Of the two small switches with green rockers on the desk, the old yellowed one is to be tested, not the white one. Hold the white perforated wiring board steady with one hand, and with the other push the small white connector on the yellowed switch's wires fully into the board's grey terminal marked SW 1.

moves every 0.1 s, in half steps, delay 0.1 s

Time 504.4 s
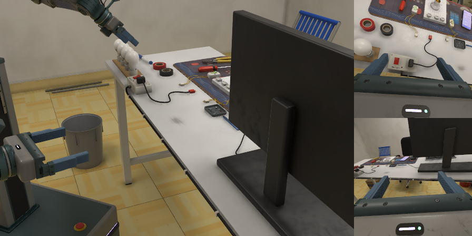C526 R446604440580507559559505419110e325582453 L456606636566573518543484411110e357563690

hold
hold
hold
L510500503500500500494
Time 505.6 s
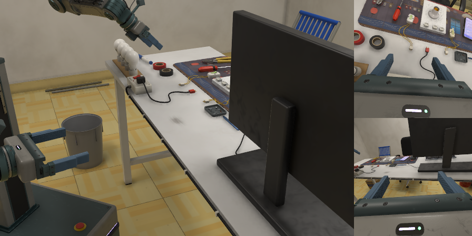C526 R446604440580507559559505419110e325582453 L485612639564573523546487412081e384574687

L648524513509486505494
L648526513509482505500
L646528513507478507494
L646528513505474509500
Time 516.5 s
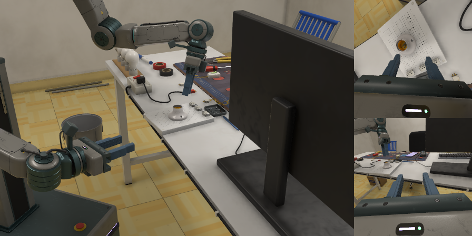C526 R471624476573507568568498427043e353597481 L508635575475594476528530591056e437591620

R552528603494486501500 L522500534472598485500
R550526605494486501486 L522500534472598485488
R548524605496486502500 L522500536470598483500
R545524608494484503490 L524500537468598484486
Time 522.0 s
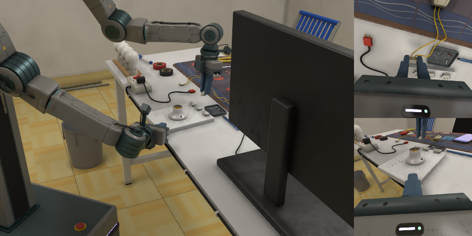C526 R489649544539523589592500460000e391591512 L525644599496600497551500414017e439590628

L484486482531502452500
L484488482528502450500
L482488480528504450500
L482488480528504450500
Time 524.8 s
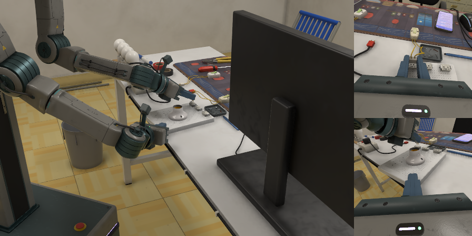C526 R489649544538523589592500460000e391591512 L513642587577550540546500411017e390600602

L500508500
L500508500
L500508500
L500508500
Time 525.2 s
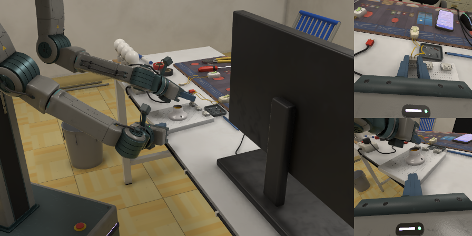C526 R489649544538523589592500460000e391591512 L513644587577550540546500411017e391600602

L498510500
L498512500
L498516500500500502500
L500520502
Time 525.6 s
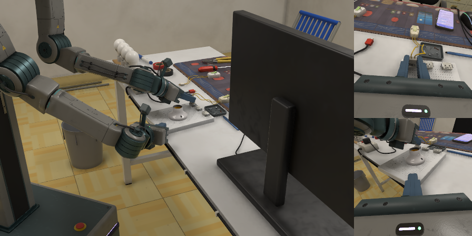C526 R488649544539523589592500460000e391591512 L513645587577549540546500411017e391600602

L500520502
L500518502
hold
L498510502
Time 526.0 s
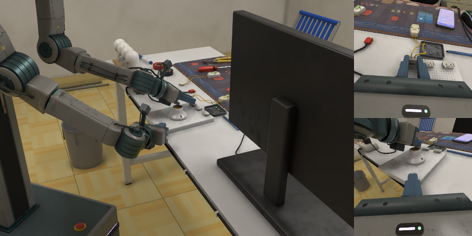C526 R488649543539523589592500460000e391591511 L513646587577549540546500411017e391600602

L498504502
L498500502
L498496500
hold
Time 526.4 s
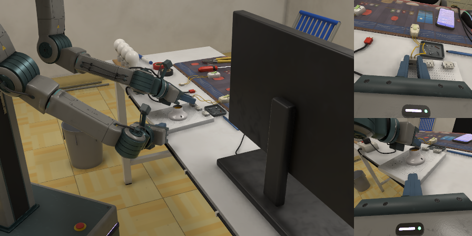C526 R489649543539523589592500460000e391591511 L513646587577550540546500411017e391600602

hold
hold
L500496500
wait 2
L500498500
L500500500500500500514
hold
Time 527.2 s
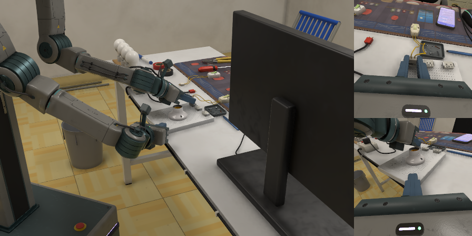C526 R489649543539523589592500460000e391591512 L513646587576551540546500411017e391600602

hold
hold
hold
hold
L498496500
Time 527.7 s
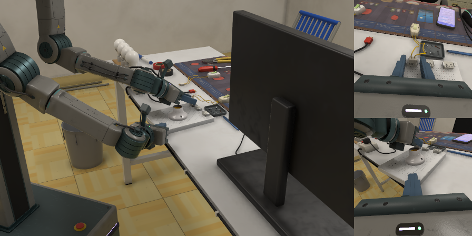C526 R489649544539523589592500460000e391591512 L514646587576551540546500411031e391600602

L498490500496500504500
R496502498 L498480500492500515500
R493494495 L498468498487498526500
R488482481498502502500 L494460497473490529500
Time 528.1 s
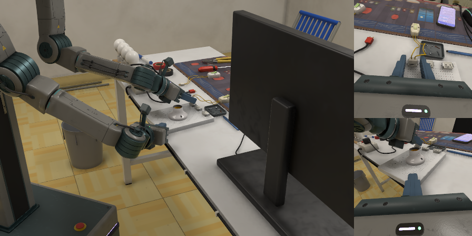C526 R488649543538524589592500460000e390591512 L513644587573556539547500412031e392600602

R480468464498506500500 L487454495457474527500
R469458443500510500514 L484454500444454517500
R457454424500516500510 L484456504436436503500
R450456413500518500537 L491462507435424493500
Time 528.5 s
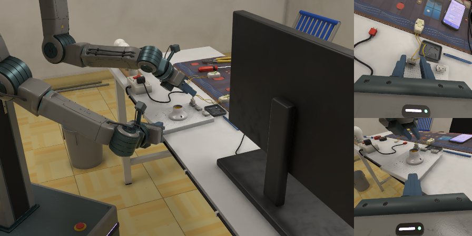C526 R485643536542524587590500456000e381595512 L512637587559573534564484425031e396600603

R443460406500518500500 L495468507438418487500
R443464406502516498540 L497474506440414483500
R441468406502514498540 L496478504441412481500
R444472414502510500540 L496482500441412481504
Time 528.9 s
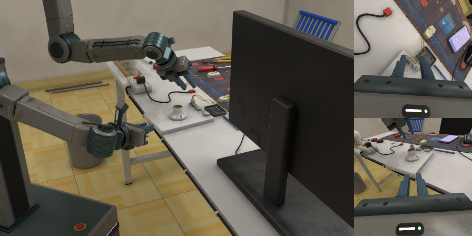C526 R476638521550525583585500448036e367599507 L511633588550580532586459470031e401600605

R447478426500506500540 L496486496444412482500
R457482441500504500540 L495488494444412482510
R469488457500502500535 L495492493444410484500
R481492474 L495496489444408486505
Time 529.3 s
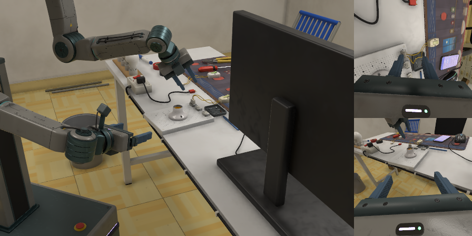C526 R469635510553525581584500445110e359600501 L511631587543586529582450527041e405600606

L492498485444408488500
R496496496 L492500481445408492506
L489500477445408494500
L489502475445408498503
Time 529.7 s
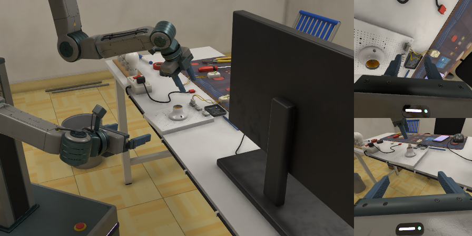C526 R468635508553525581584500445110e358600499 L510631584535591521552462576052e409599607

L487504471446406502500
L484506468449406508500
L481506462449406514500
L477506460452406518500
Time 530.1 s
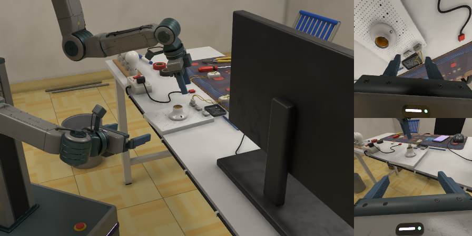C526 R468635508553525581584500445110e358600499 L507632579524597509506489599055e413599608

L475506459454406521500
L475504459457406527500
L475504457459406531500
L477504456462406537500
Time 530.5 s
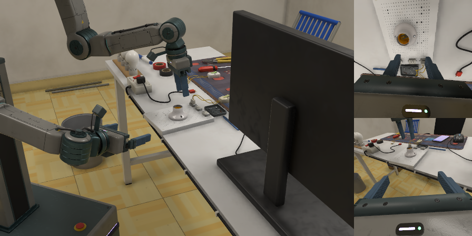C526 R468635508553525581584500445110e358600499 L504633572510599494456510589055e417598610

L477504458466406540500
L480506462471412544500
L482510466475420543500
L487512473482436536500
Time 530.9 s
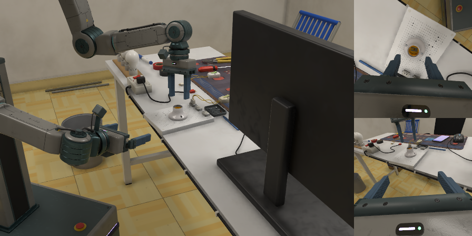C526 R468635508553525581584500445110e358600499 L501635566494597478417508556055e421597613

L492514483489458525500
L495510491494476515500
L498506496497490506500
hold
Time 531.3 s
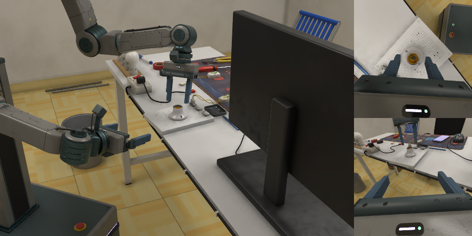C526 R468635509553525581584500445110e358600499 L500637563488595472408500538055e423596614

L498498500
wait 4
R498498502
L496496500
hold
hold
hold
